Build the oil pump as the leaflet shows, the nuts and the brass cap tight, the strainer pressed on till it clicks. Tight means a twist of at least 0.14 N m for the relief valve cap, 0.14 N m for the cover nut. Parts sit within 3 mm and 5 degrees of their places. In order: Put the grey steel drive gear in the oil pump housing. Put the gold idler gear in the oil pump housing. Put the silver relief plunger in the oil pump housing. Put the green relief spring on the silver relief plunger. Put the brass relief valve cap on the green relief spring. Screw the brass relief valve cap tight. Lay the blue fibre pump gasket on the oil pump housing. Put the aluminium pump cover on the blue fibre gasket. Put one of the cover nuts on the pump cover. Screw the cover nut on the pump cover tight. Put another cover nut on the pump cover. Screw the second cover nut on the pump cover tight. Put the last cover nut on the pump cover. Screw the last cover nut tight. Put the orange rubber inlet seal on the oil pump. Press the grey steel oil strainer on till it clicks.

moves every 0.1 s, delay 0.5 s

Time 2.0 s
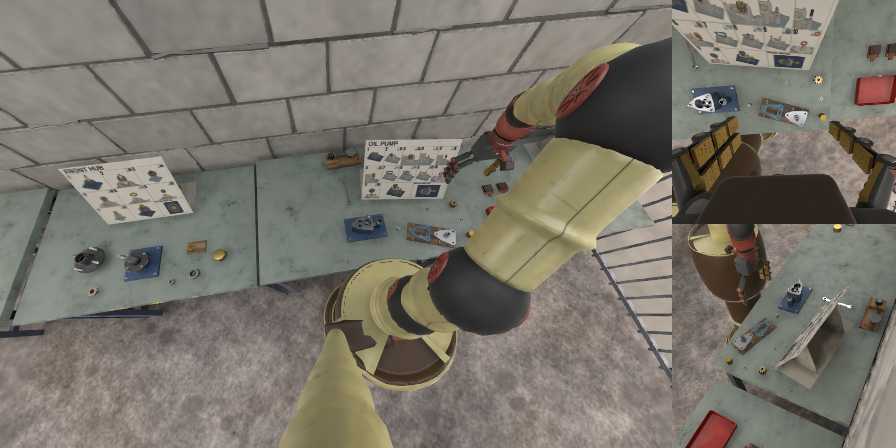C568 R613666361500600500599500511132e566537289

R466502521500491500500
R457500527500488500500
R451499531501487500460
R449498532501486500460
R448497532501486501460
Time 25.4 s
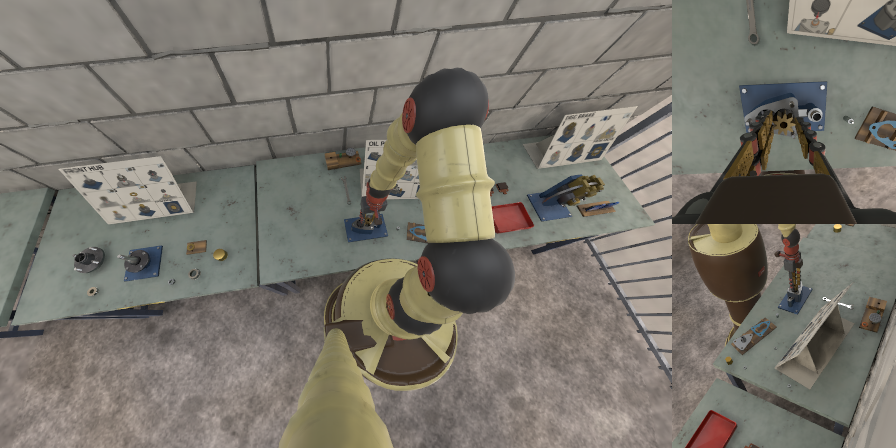C568 R536730349500600501599500514036e539561316

R501502499
R501500499
hold
hold
hold
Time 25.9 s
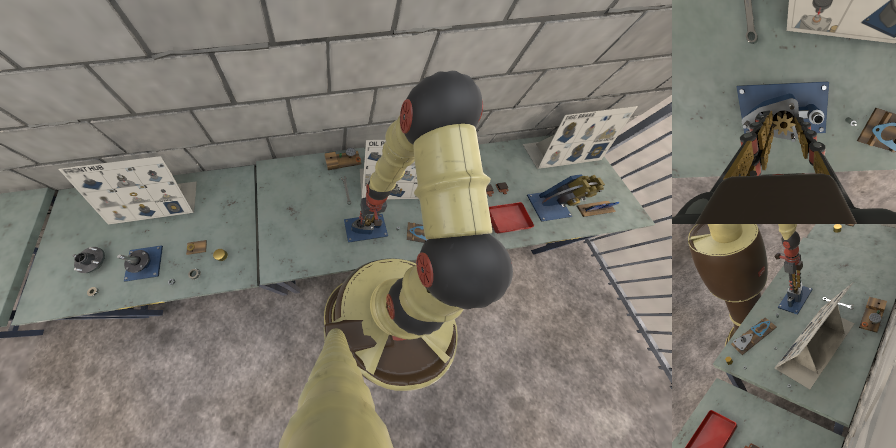C568 R536733349500600501599500514036e539563318

hold
R501499499500500500514
R501499499500500500507
hold
hold
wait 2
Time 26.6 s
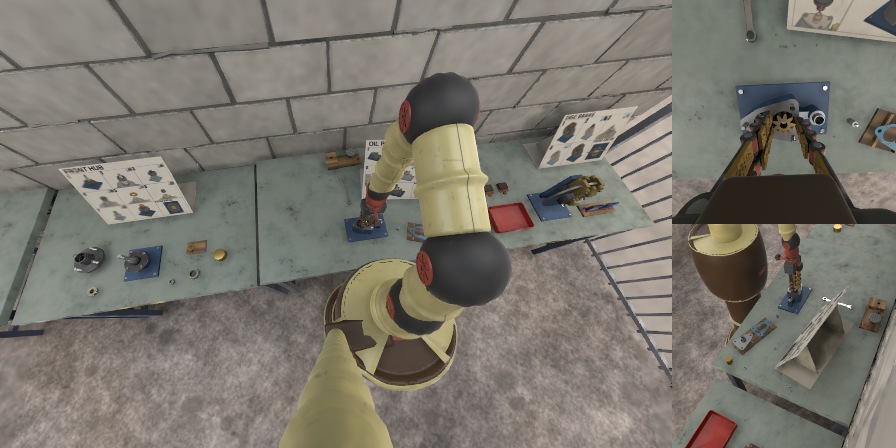C568 R536734349500600501599500514036e539564319

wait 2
R501492499
R501483499
R503472500
R507466499500502500483
R517469500499505500500
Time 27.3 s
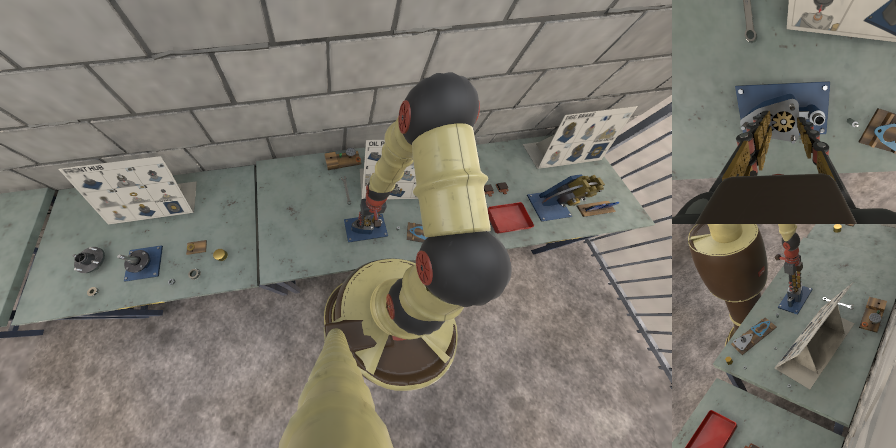C568 R536734349500600501599500514043e538564319

R529478501499508500500
R543494502500512500500
R553510502500515500500
R554524502499515500500
R551533501499514499500
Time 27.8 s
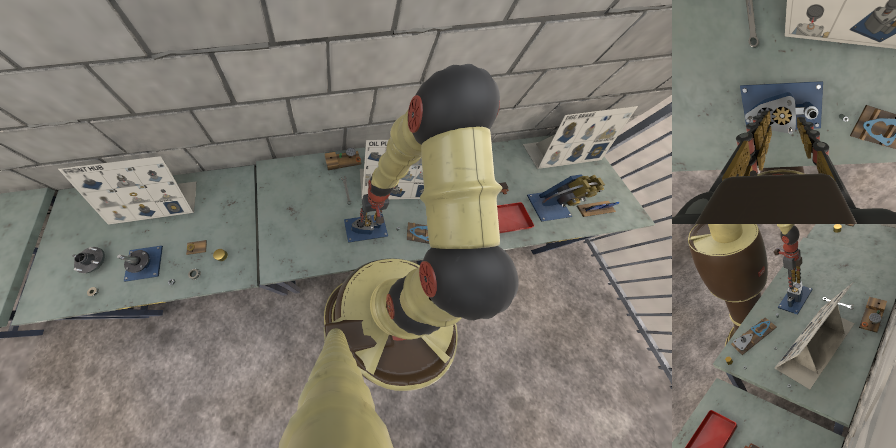C568 R537723349500600501599499513043e540556312

R542537500500511498500
R531535499501508498500
R519526498501505499500
R511516498501503499500
R504506499
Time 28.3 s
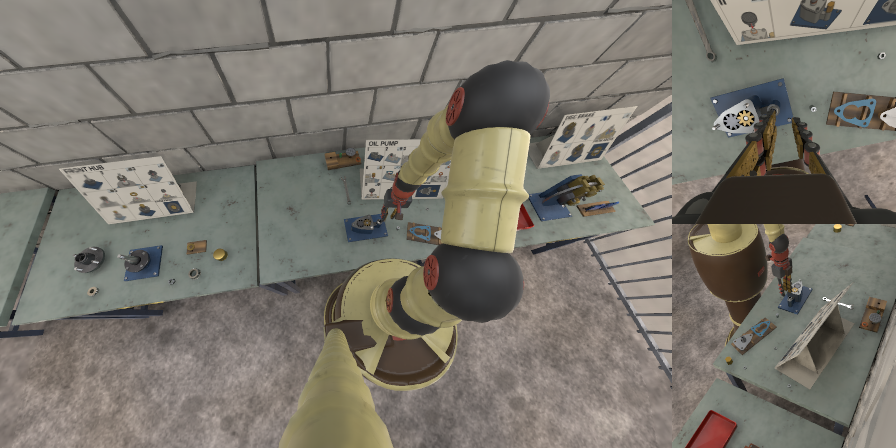C568 R559723350499600500600501491026e554557313

R501501499
hold
hold
hold
hold
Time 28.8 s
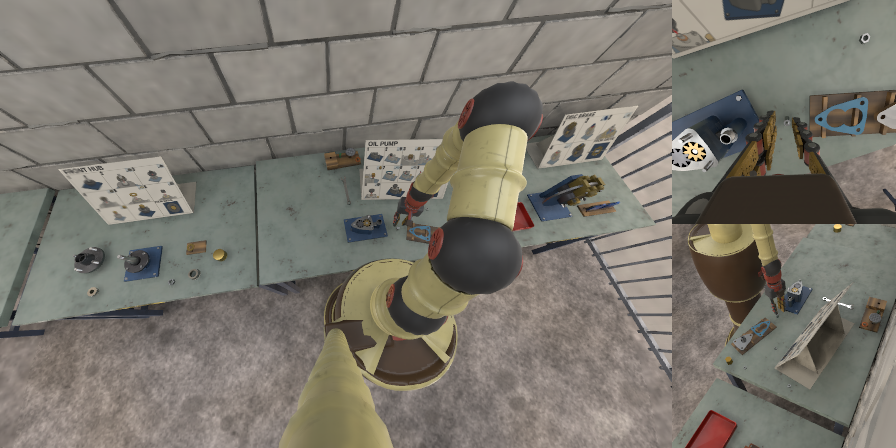C568 R574740350499600500597501477026e565570322

R498498499
R498498498
hold
hold
hold
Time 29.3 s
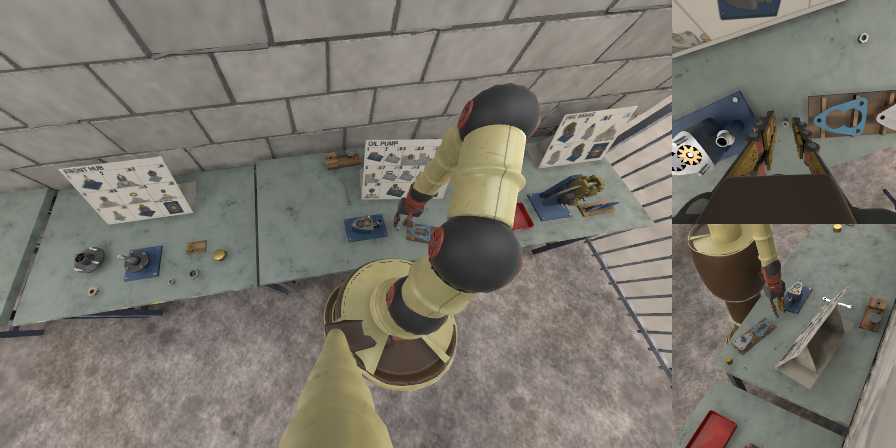C568 R575740350500600500597500477026e566571322

R500502495
R500505491
R500510491
R501513494
R500514497
R500511498
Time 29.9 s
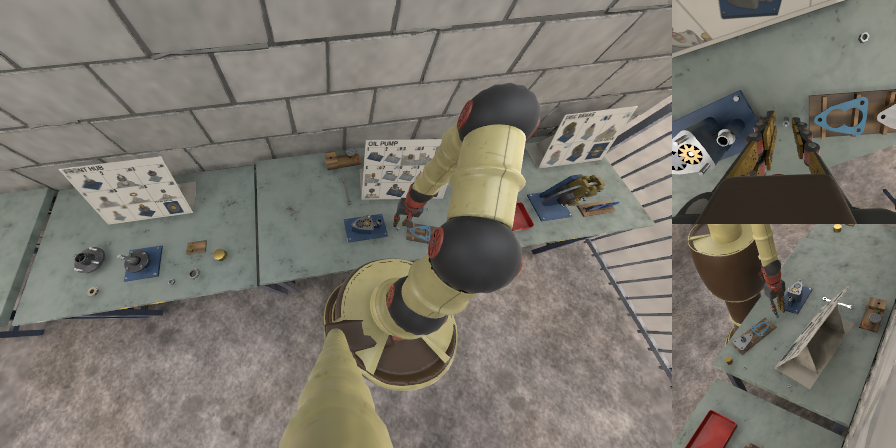C568 R574740350500600500597500477026e566571322

R499505499
hold
hold
R500499498500500500474
hold
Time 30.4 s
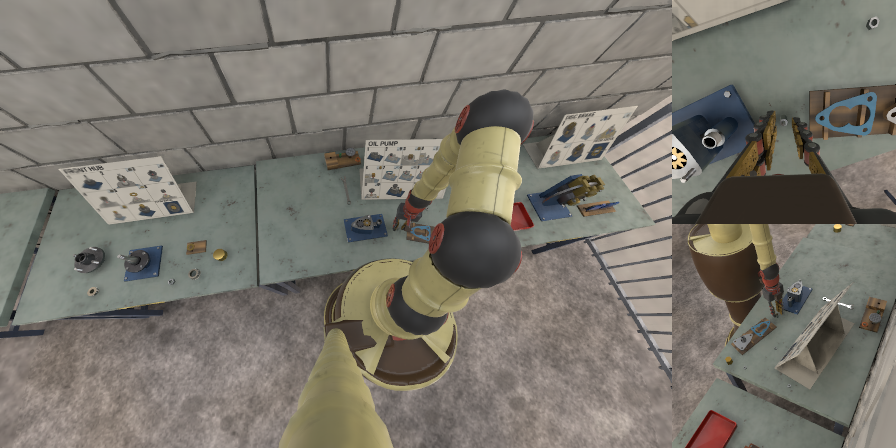C568 R574746347500600500597500477026e567576325

hold
hold
hold
hold
hold
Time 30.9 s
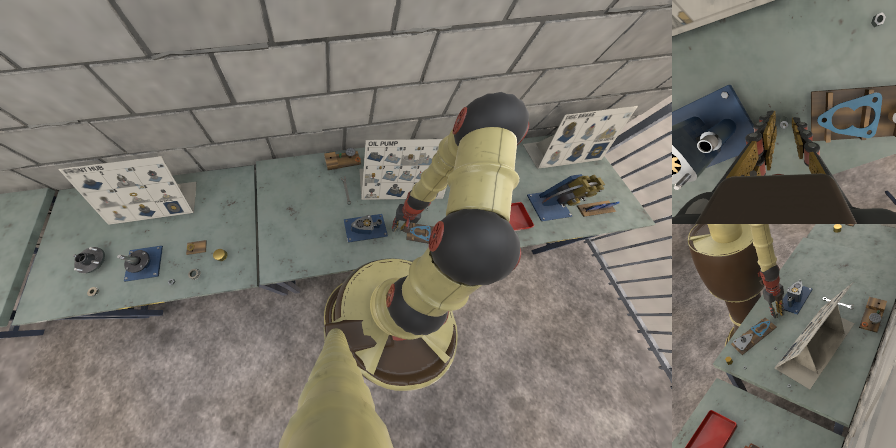C568 R574748347500600500597500477026e568577326

hold
hold
hold
R499493499
R499488499
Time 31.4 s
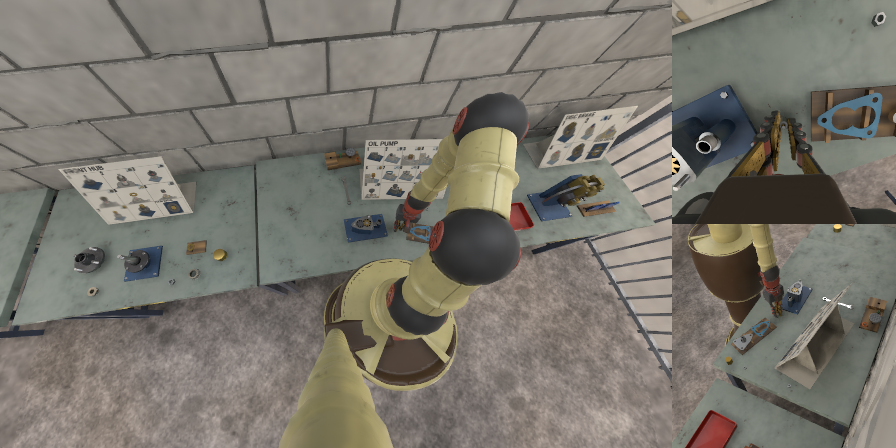C568 R574748346500600500597500477011e568577326

R495485500500499500500
R489482500500497500500
R482473502500495500500
R475464503500493500500
R471459504500491500500
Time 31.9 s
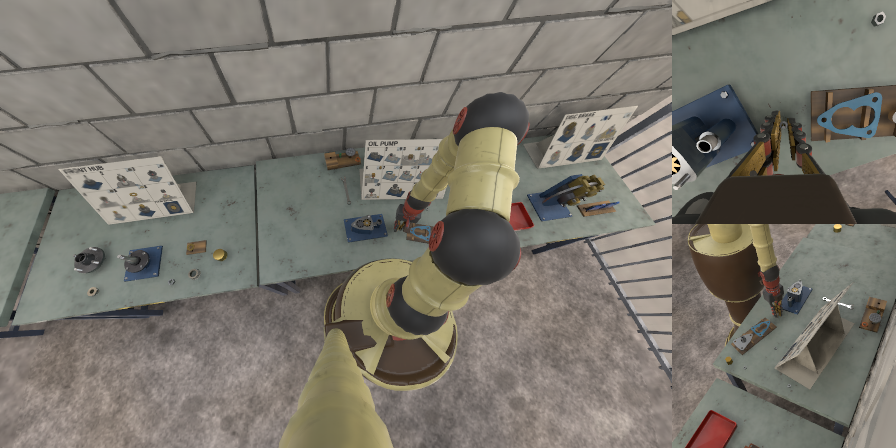C568 R574748346500600500597500477010e567576325

R469461504499490501500
R470473504499491501500
R472488504499492501500
R478502503500493501500
R485509502500495501500
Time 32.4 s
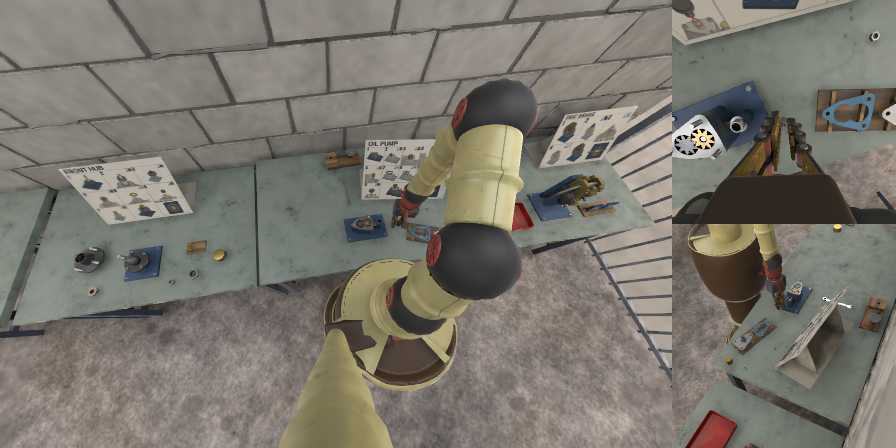C568 R567735348501600501599499484010e560566319

R492512500
R498510499
R501505499
hold
hold
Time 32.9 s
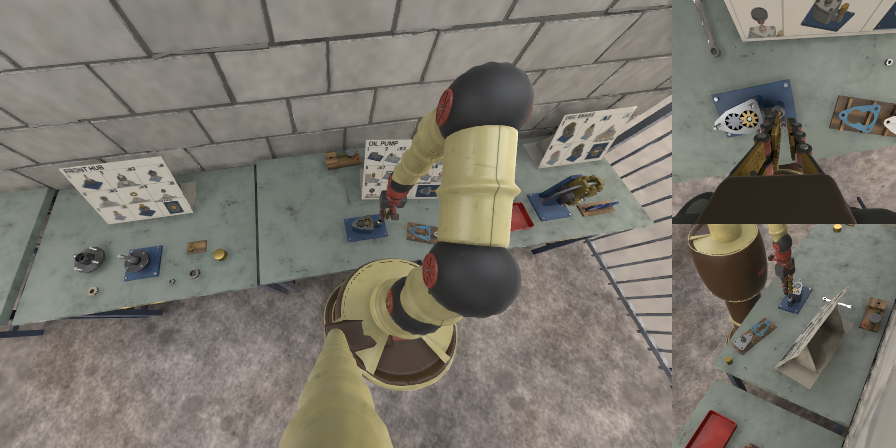C568 R553725351501600500600499500010e549558314

hold
hold
R501501499
R501503499
R501504499
